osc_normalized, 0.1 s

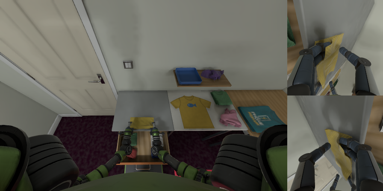R 399 -85 837, 79 13 -60, -61 8 -79, 21, tips 0 -20 145, 12 18 146, -12 19 146. L 403 119 836, 79 -11 -60, 61 10 78, 21, tips 0 20 146, 12 -18 147, -12 -18 147. Base. Head 0 55. Camera 103 0 1760, 57 0 -82, 0 -100 0

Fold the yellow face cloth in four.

[0.002, -0.001, 0.005, 0.000, 0.000, 0.000, 0.68, 0.000, 0.000, 0.000, 0.000, 0.000, 0.000, 0.000, -0.008, 0.000, 0.002, 0.004, 0.004, 0.000, 0.000, 0.000, 0.67, 0.000, 0.000, 0.000, 0.000, 0.000, 0.000, 0.000, 0.000, 0.000, 0.000, 0.000, 0.000, 0.000, 0.000]
